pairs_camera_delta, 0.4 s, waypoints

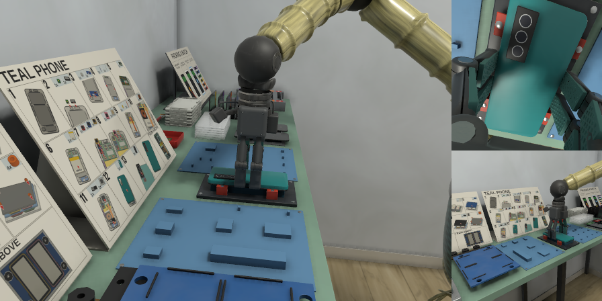R 48 47 768, -5 94 34, 12 -33 93, 74. Camera 338, 4 -94 -34

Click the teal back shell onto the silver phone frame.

position x=+0 y=+10 z=+4 rotation rx=+0.0 ry=+0.1 rz=-0.1 grip=-10
